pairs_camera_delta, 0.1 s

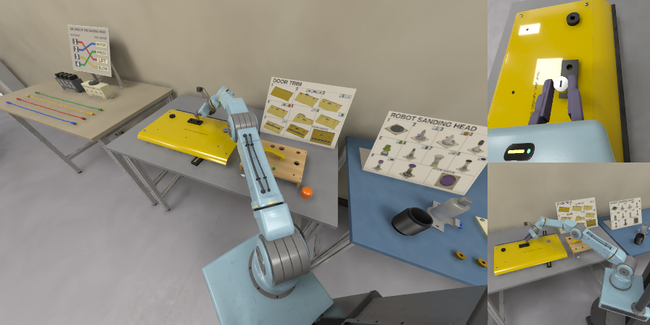R -255 -283 913, -83 24 50, 19 -71 68, 22. Head -30 47. Camera 595, 0 -68 -73

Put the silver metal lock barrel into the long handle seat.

position x=-1 y=+0 z=+0 rotation rx=+0.0 ry=+0.0 rz=+0.2 grip=-11
